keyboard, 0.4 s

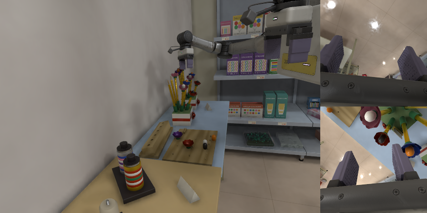R 145 156 1245, -3 97 -23, -53 17 83, 59. L 298 59 508, 0 100 0, -1 0 100, 94. Base. Camera 525, -3 30 95, 100 9 0

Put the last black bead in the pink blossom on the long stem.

R> d9 f68 s84 i3 q9 j1 x6
